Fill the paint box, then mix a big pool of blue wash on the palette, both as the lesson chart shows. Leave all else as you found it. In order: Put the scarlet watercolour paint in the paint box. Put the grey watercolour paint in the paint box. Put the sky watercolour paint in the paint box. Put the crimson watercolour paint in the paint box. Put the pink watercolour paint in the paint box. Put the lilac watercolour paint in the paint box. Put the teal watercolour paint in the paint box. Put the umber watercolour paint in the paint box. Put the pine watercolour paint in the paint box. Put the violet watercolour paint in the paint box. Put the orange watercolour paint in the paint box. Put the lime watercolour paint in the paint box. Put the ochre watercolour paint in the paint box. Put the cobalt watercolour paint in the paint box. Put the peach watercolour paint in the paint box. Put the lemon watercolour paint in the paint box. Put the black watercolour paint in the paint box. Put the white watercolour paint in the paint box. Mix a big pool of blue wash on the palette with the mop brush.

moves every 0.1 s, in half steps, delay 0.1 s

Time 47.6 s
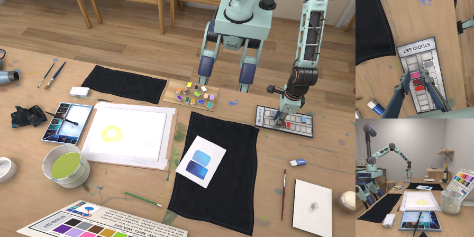C557 R606727394500600500525500597029e608599461

hold
R500502500500500500510
R500502500500500500506
hold
hold
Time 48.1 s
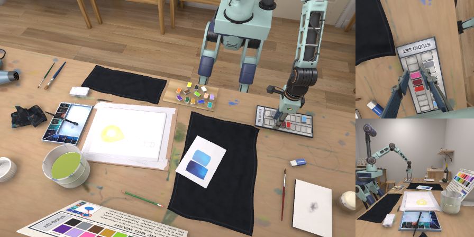C557 R606727394500600500525500597036e608599461

R500490500
R498476501
R484460508
R461448520
R437456534
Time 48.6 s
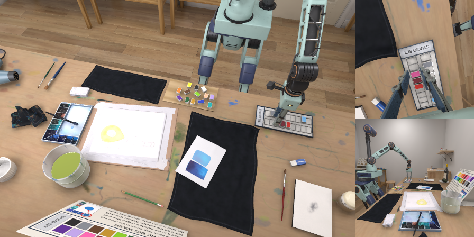C557 R603721396500600499525501597035e607596463

R420478545
R413496549502498499500
R411502550
R408500549501498502500
R407500551
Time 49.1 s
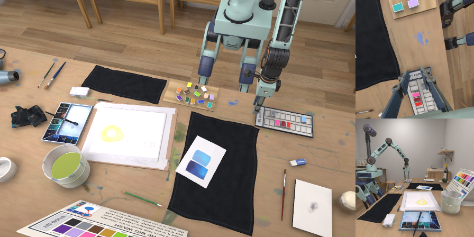C557 R580717408500600500525500597035e595585468

R409500550
R409500550
R408500549500498500500
R409500550
R411502550503498501500
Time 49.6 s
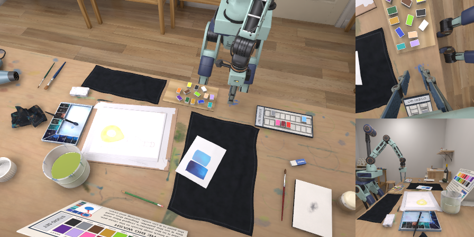C557 R555717422500600499523501597035e581579472

R416506547
R432514534
R461524520
R485522510
hold
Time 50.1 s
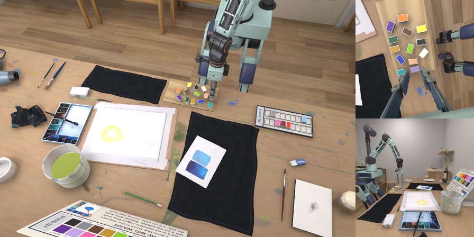C557 R537720431500600500522499597035e569579472

R500502500
hold
hold
R499508498498498501500
R499518498
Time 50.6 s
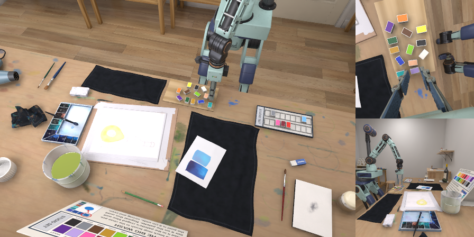C557 R537721432500600500522500598035e569580471

R500522500
R500520500
R500516500
R499510498
hold
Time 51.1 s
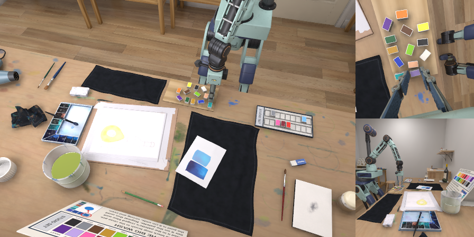C557 R537726431500600500522500598035e567582468

R500502500
R501502502500500500484
hold
hold
hold
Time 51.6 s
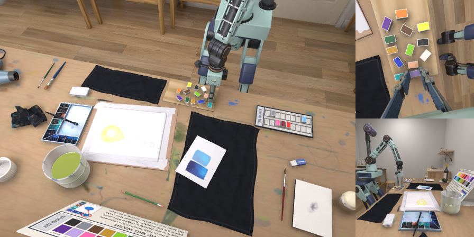C557 R537727432499600500522500598029e567583468

R502496499
R502484499
R504470498
R522456486
R546448472
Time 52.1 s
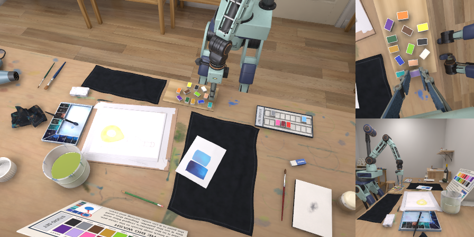C557 R538722431500600500522501598029e568581470

R570466460
R582490454502502499500
R589500450
R589500450500502500500
R587500451
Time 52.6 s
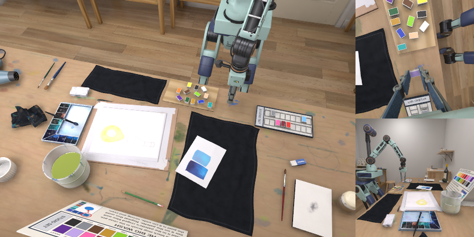C557 R559716419499600501523500597029e581579472

R588500449499502498500
R591502450499502498500
R589502450
R589500450499502498500
R587502451
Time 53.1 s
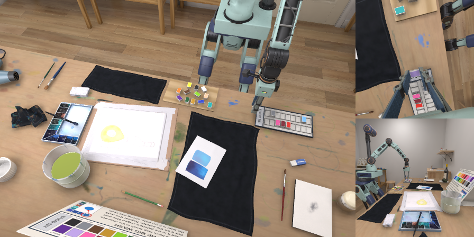C557 R584716405499600500524500597029e595585468

R580512455
R570522460498502501500
R546528475
R519528488
R504518496
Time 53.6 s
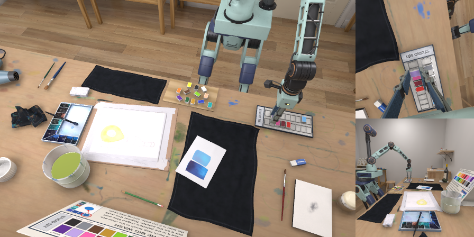C557 R602721396499600500526500597029e605595463

R500506500499500498500
hold
hold
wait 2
R500504500
R500510500
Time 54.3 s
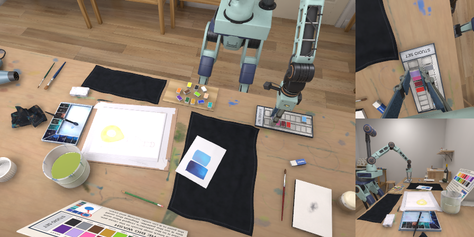C557 R602723395500600500526500597029e605596462

R500514500
R498514501
R498512501
R500510500
R500508500
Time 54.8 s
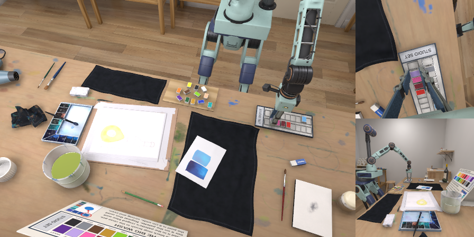C557 R602726396500600500526500597029e605597461

hold
hold
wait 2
R500502500500500500510
R500502500500500500506
hold
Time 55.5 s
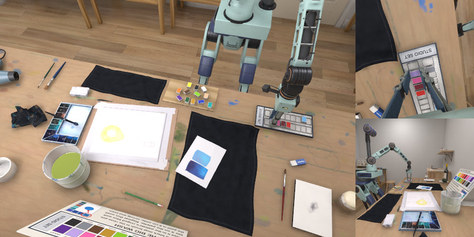C557 R602727396500600500526500597029e605598461

hold
R500492500
R500478500
R488462506
R466450513
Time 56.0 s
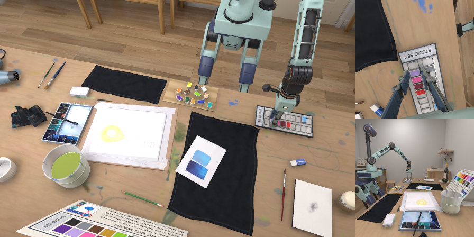C557 R602725396500600500526500597035e605597462

R443454520
R422476528
R411496532500498500503
R406500532
R407500533
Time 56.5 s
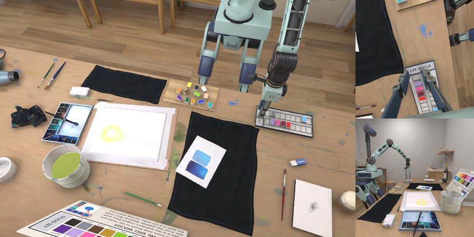C557 R584717402500600499525501597035e596587466

R408500535
R407500533
R407500533503498501500e461492502
R407500533e460494500
R407500533e454494503
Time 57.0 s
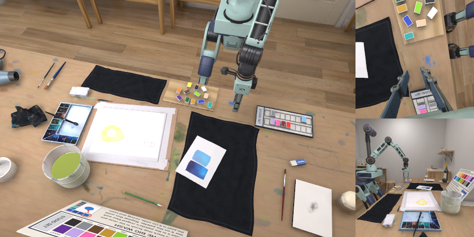C557 R559717411500600500524500597038e583583467

R409502533500500500500e452496502
R416508529
R434516524
R464524514
R487520505
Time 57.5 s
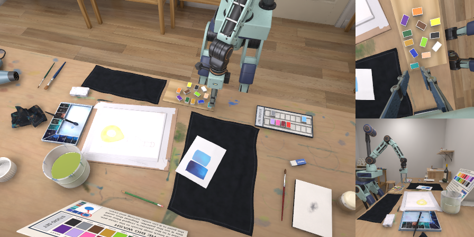C557 R535718419501600500524500597038e570583467

R496510502
hold
hold
hold
R500508500
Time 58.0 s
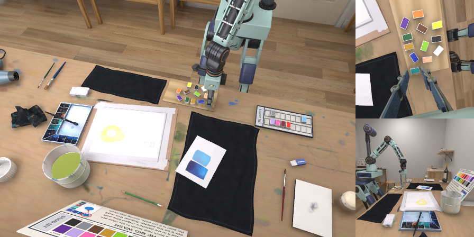C557 R534721420500600500524500597038e569585465

R500518500
R502522499
R502520499
R500516500
R500510500
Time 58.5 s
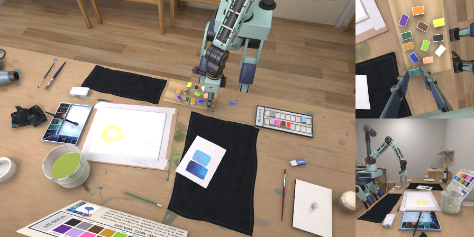C557 R534725420500600500524500597038e568587463

R500504500
R500502500
hold
R500500500500498500481
hold
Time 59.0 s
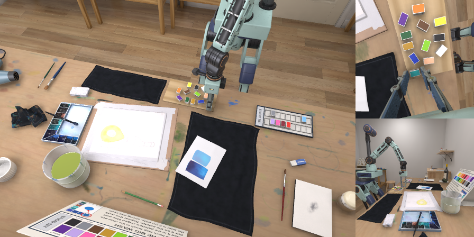C557 R534727420500600500524500597038e568588462

hold
hold
R500498500
R500484500
R506468499
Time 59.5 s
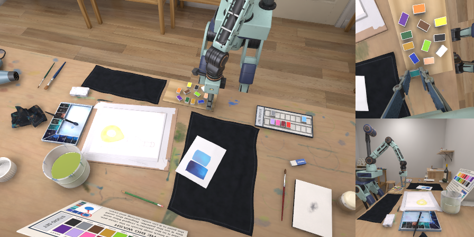C557 R534727420500600500523500597029e568588463

R530454494
R556452487500502500500
R581468484
R595490479
R603500477
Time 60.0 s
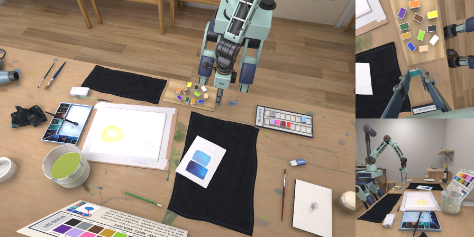C557 R545716418500600500524500597029e576582469

R603500477
R601500478
R605500478500502500500
R604500479
R601500478
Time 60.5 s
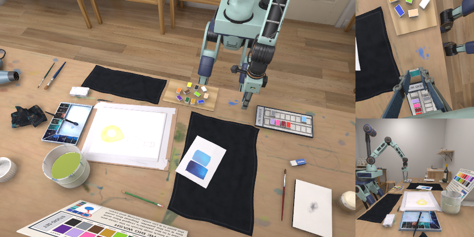C557 R574716412499600500524500597029e592583470

R601500478
R605502476
R603502477
R601500478499502498500
R602498480
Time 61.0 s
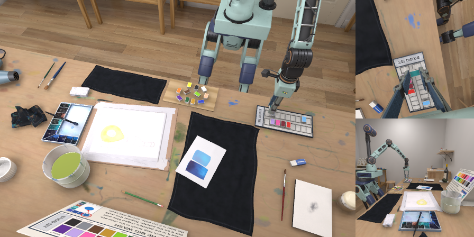C557 R603716405499600500525500597029e606587470

R599502479
R595512479
R580522482
R553528489
R522530495
